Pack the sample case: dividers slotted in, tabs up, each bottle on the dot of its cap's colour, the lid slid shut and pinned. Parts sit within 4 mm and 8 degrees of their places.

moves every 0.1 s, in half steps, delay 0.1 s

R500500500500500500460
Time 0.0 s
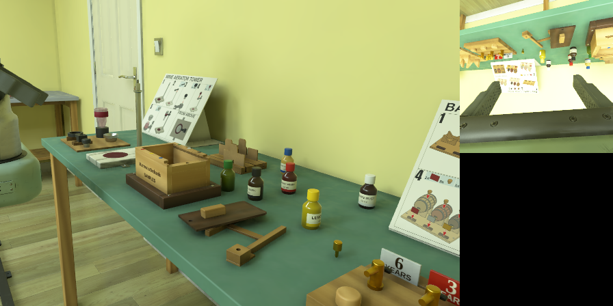C515 R433518380579557524464510593110e371424430

R505498511500500500460
R513496526500500500460
R520496547499492504482
R527496564497480508500
R530498573495472509500
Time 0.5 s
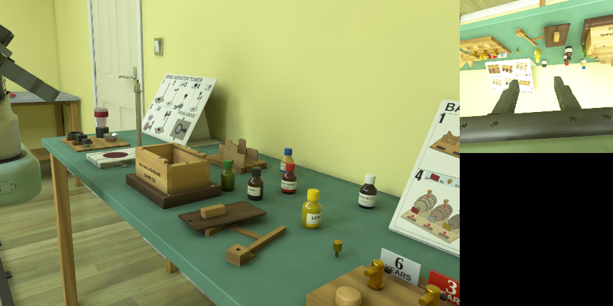C515 R436517387576559528459510591052e370423434

R528500575494468511500
R524500572494466513500
R525500568492466511500
R523502564490466511500
R521504564490466511500
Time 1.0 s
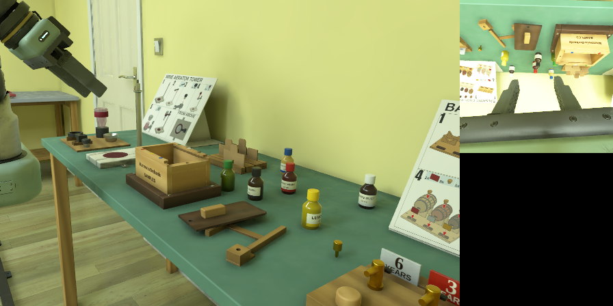C515 R444517407558569544432510573052e369423440

R522506562491466509500
R522506558491466509500
R521506555489468509500
R519506555489468507500
R519506555489466507500
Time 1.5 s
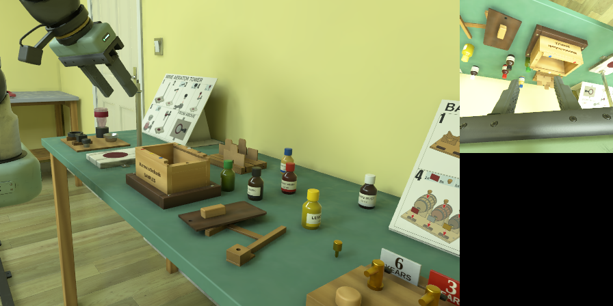C515 R450519424535578552412509547052e371423441

R519506553487466506500
R519508551487466504500
R517508551487466504500
R519508549487466504500
R519508549488468502500
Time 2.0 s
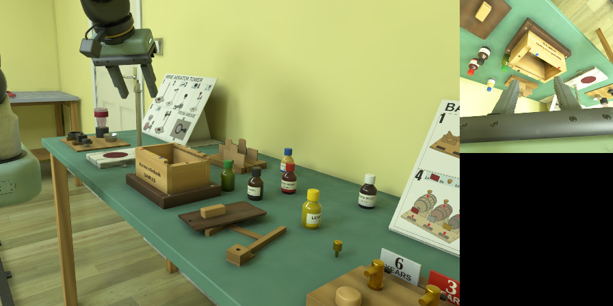C515 R455521438514586550401507514052e376423440

R518508547486468500500
R518508545486466500500
R520510545486466500500
R520510545486466498500
R520510545486466498500
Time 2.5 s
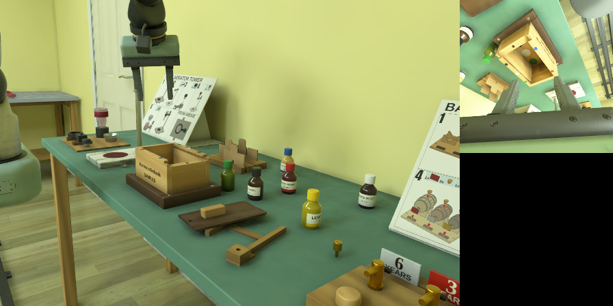C515 R460524451498592539402506481052e383424439

R520510543488468498500e531508492
R520510543488468496500e529508492
R520510543487466494500
R522510543487466492500
R522512543489468492500
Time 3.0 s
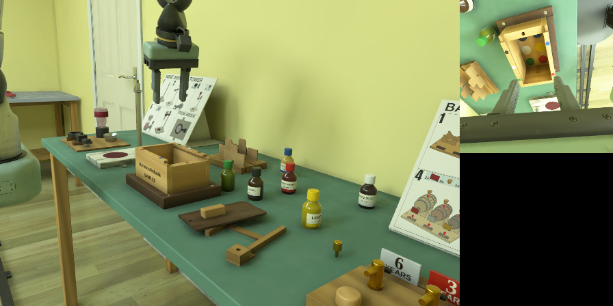C515 R466526464491596525414505449052e392426438

R516508531493476495500
R508504515496490497500
hold
hold
R500500502500498500500
R510504518494486497500
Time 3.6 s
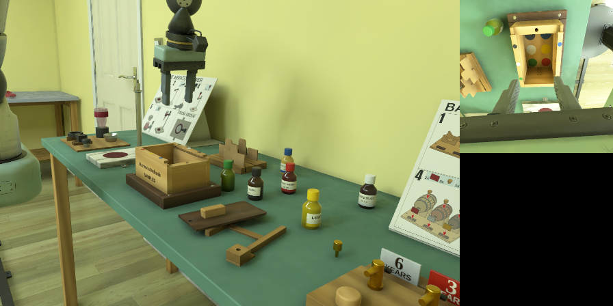C515 R469528469491598519422505438052e397428439

R519510535491472493500
R524512544491466491500
R524512544489466490500
R524512546490468488500
R524514548491468489500
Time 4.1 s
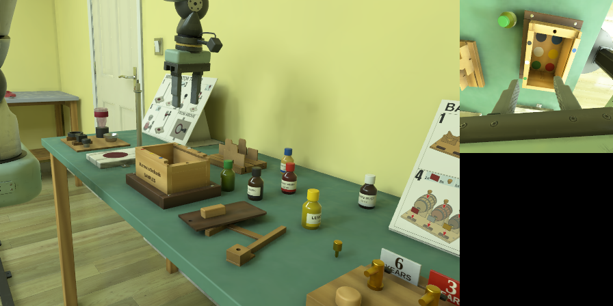C515 R473530477493599511437504422052e404430441

R524512546493466489500
R526514546494466487500
R526514546494466485500
R526514548496466487500
R528514548496468487500e529516512
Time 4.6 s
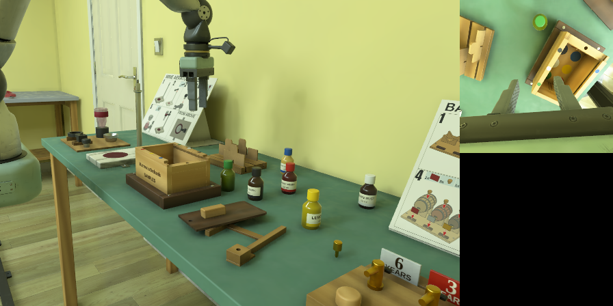C515 R481534491504600502469503405052e411434446

R528516548496468485500
R527516550498466486500
R529516553500466486500
R529518553500466486500
R527518554500466486500
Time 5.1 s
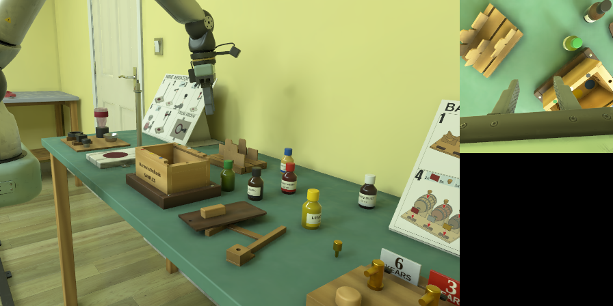C515 R488538505516599502501502400052e419439451

R528520556502466486500
R528520556504468486500
R530522557504468484500
R530524559504466484500
R530526561506466487500e537534511
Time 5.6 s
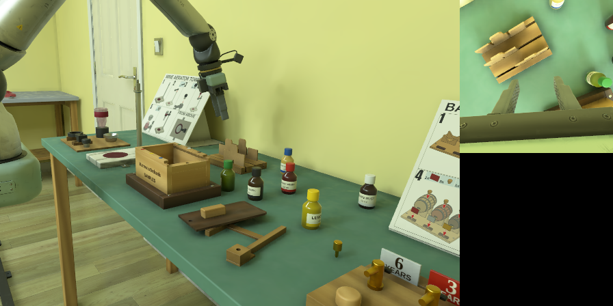C515 R497544521527596511533501406052e426445456

R532528561506466487500e539540510
R532530561508468487500
R530534561508470489500
R527536552505476493500
R524536542505486495500
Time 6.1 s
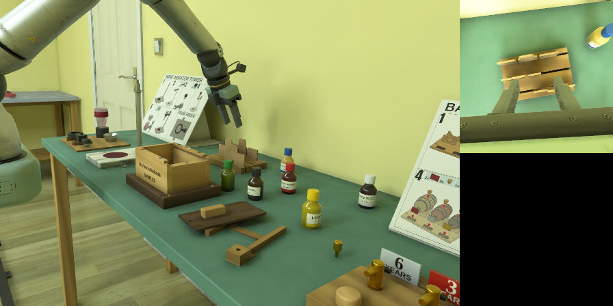C515 R505552538532591526561500421052e437456460

R516528529503494496500
R510520516
R505512505
hold
hold
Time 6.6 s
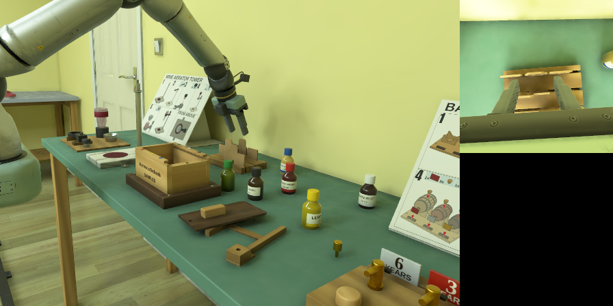C515 R510559545533590529567500426052e442464464

hold
R505512505
R510526512
R514536516
R514536514
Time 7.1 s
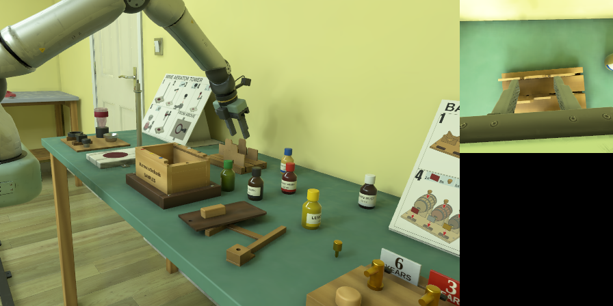C515 R511562546533590529567500425052e443466466

R510530512
R507522507
R504510503
hold
hold
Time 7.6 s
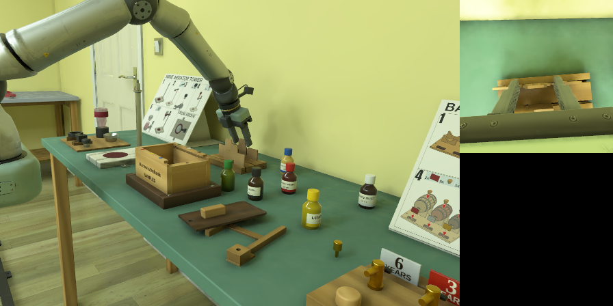C515 R513569549533590529567500425052e446472469

R500500500500500500460
R500500500500500500460
R500500500500500500460
R500500500500500500490
R500500500500500500490
R500500500500500500490
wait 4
R500484500
R500464500
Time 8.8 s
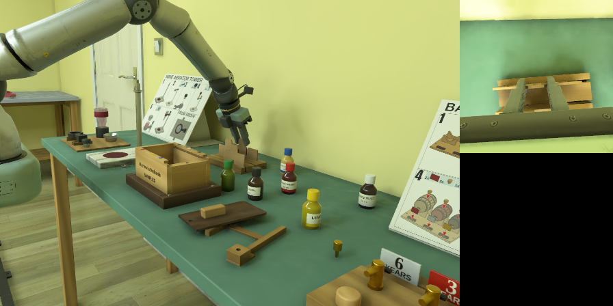C515 R513569549533590529567500425031e446472469

R499444496e493476479
R495430491
R485418478
R473414464500502500500
R465422447
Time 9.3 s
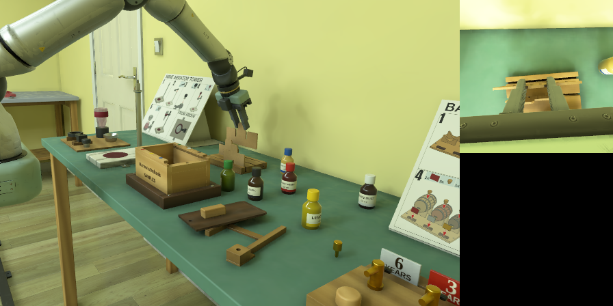C515 R512553546533590529566500425031e442463464

R458436438498502500500
R451448429
R448456424498502500500e442442441
R447464420500504500500
R447472418
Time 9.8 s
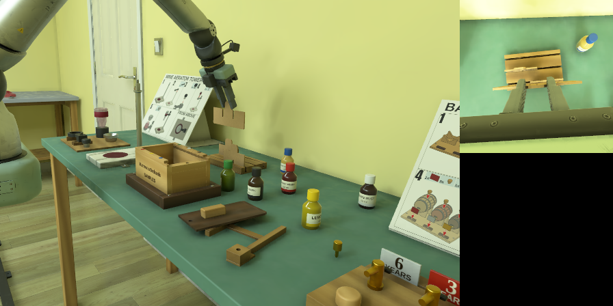C515 R499535528535589528565498424031e426444449

R445480418498502502500
R443486415498502502500
R443492415500502500500
R443496415500502500500
R445504418498504500500
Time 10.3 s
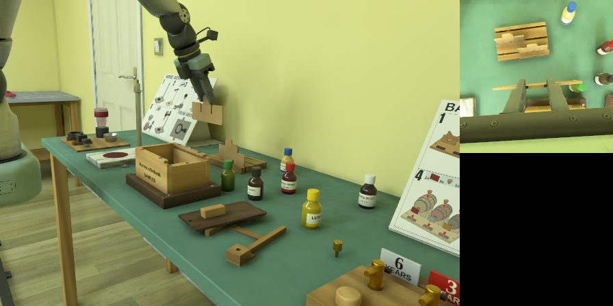C515 R484530505536590527563498422031e405431437

R445510420e428480478
R448518422
R452528425500502500500
R462534440
R474536458
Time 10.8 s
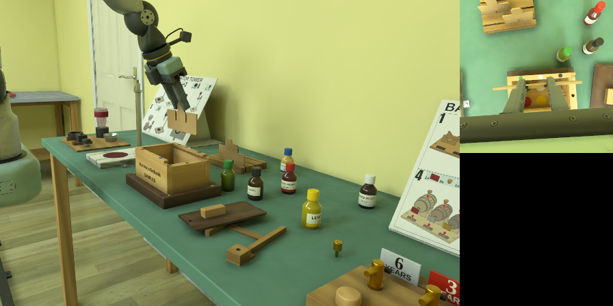C515 R470533485537590525561497421031e386426431

R485532476
R493526491
R498514498
hold
hold
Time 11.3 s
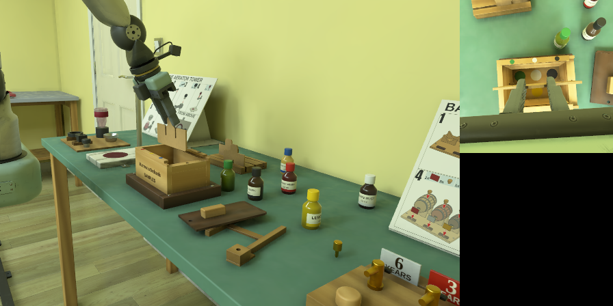C515 R465542477537590525561497421031e387426430

R500500500
R500502500
R498508500498502500500
R498516502
R497522504
R497524504
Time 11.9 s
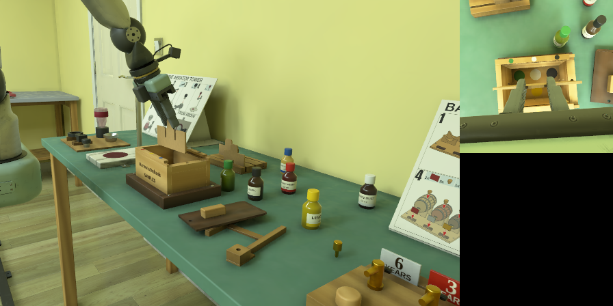C515 R464543477537590524560496420031e388426432

R497528504500500502500
R498532502502500502500
R500536498504500503500
R503538496504500503500
R502532498504500503500
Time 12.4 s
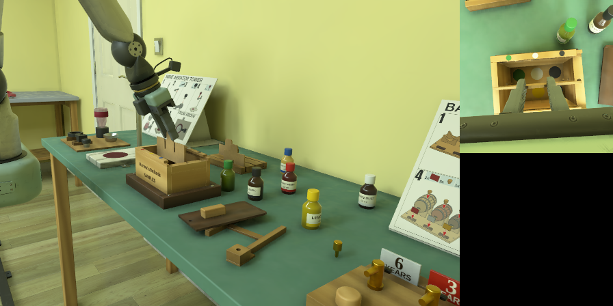C515 R464552477536590525560498420031e395428433

R500524498
R500512498
R500504500
hold
hold
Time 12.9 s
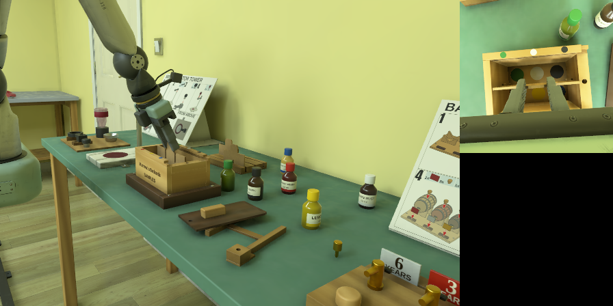C515 R464557477535590526560500420031e401430434

R500512500
R500526502
R500538502
R500542500
R500536498
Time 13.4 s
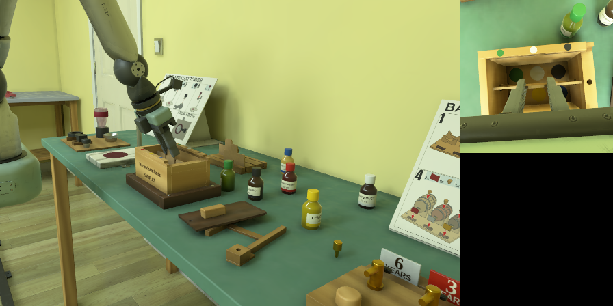C515 R464563477535590526560500420031e406431438

R500526498
R500512500498500500500
hold
R500500500
hold
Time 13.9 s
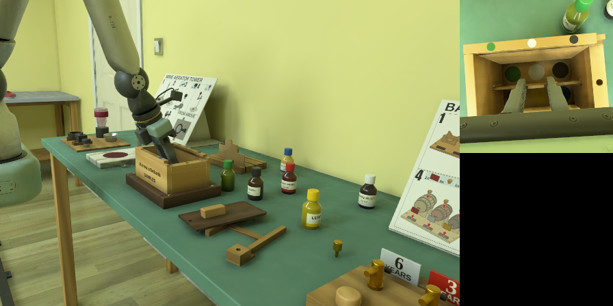C515 R465568477535590526560499420031e411434443

R500500500500500500510
hold
hold
hold
hold
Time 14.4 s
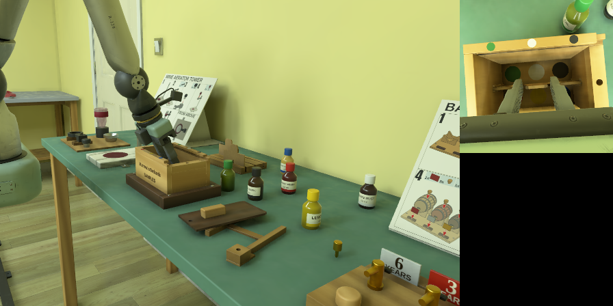C515 R465568477535590526560499420041e411434443

hold
R500482500
R500464500
R500446498
R502436502
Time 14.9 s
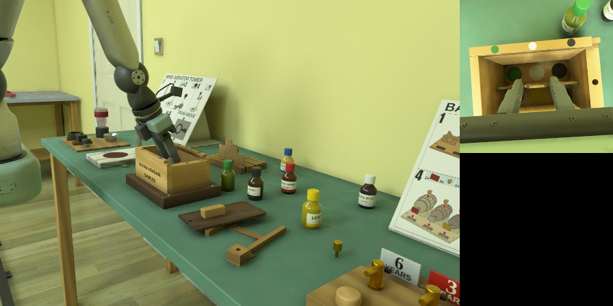C515 R464564477535590526560499420041e407432440

R512436516
R529444536
R546462559502498502500
R558478573502496502511
R567490582500494500500
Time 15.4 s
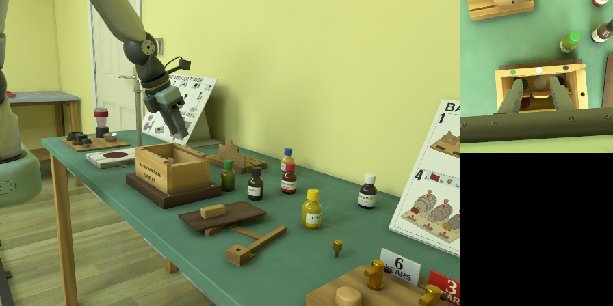C515 R470549484535590526561500420041e400430434

R567498584500494500500
R565506582500496500500
R566512580500496500500
R566518580498496500500
R562526573498496500500
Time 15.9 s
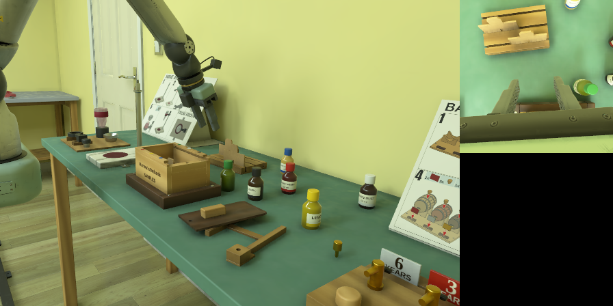C515 R489549507532591528565500424052e418438444

R550530560500496500500
R538532544
R526528528
R514522516
R505510505
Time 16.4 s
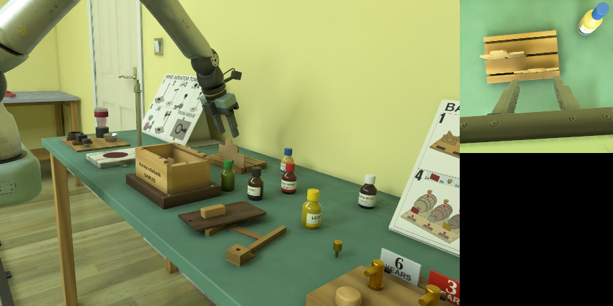C515 R502557522531591527566500425052e432450454

hold
R500500500
hold
R500502500
R504512503
R509526509
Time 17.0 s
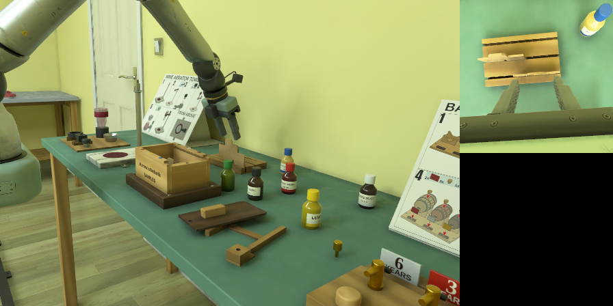C515 R502559523531591528566500425052e433451455

R512538514
R514542512
R513534510
R509524507
hold
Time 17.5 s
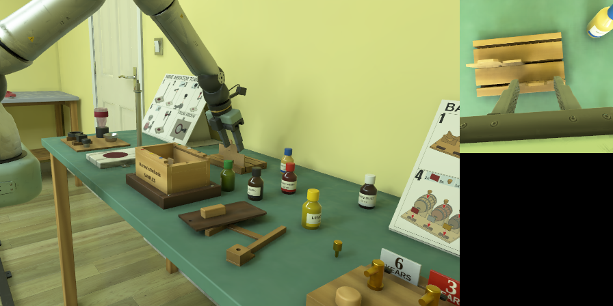C515 R506568526531591528566500425052e438457460

R500504502
R500500500500498500460
R500500500500498500460
R500500500500500500460
R500500500500502500490
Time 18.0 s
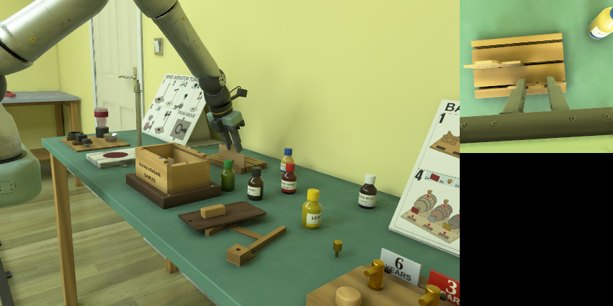C515 R506569526531591528567500426031e439459460

R500500500500500500490
R500500500500500500490
hold
hold
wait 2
R500482500
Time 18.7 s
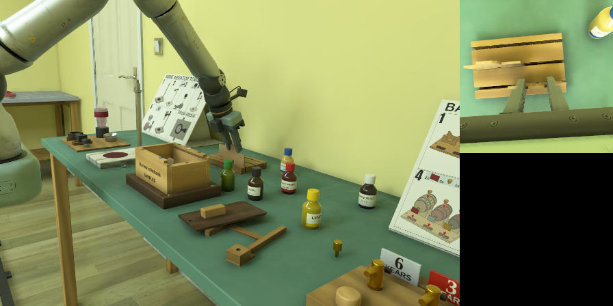C515 R506569526531591528566500425031e439458461

R500464500
R497452495500504500500e484476482
R493448489500512500500
R487450478502522500500
R480454471502530502500
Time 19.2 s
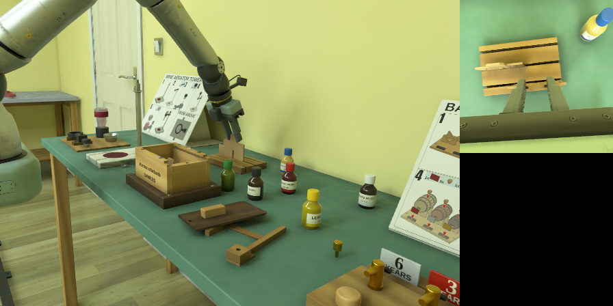C515 R505560525532591526563500423031e435453458

R477460464502534502500
R475466460502534500500
R475472460502536500500
R475474460502536502500
R475478460502536502500
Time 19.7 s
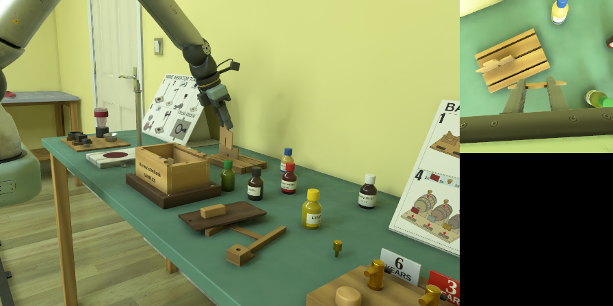C515 R500550516538590519539502408031e420441460

R475480460500536500500
R475482462500536500500
R473482462502536500500
R473484460502536500500
R473486462502536500500
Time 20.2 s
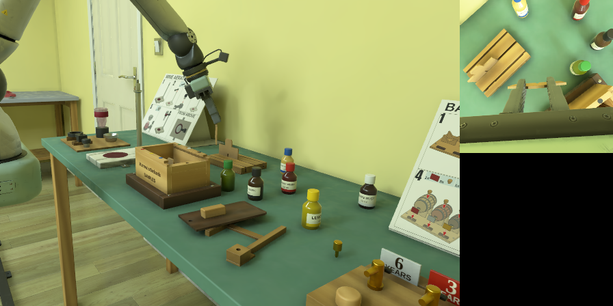C515 R492543504542591505501505400031e408434463

R475486462502536500500
R473486460500536500500
R473488460500534498500
R471490460502534498500
R470490457502536500500
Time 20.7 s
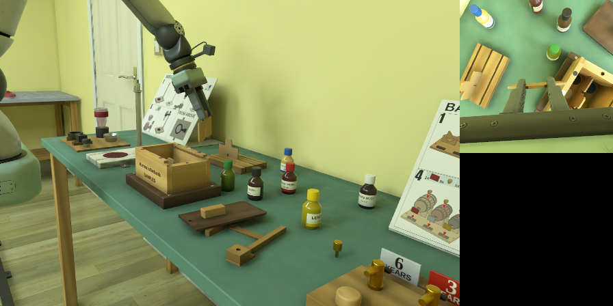C515 R484540493542590492468507406031e399430463

R470492457502536500500
R468494457500536498500
R466494453500536498500
R466498453502534500500
R466504453502534500500
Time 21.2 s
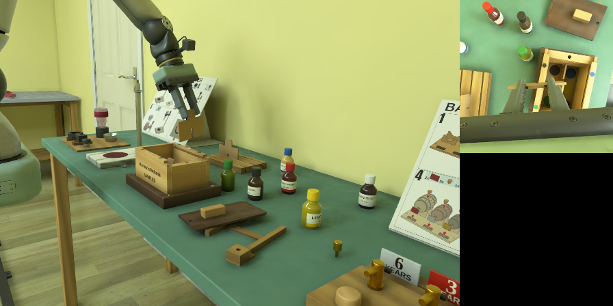C515 R476537483539590481440509420031e391427461

R469510459500528498500
R474514466500522498500
R483516477500514500500
R493518489
R496512497
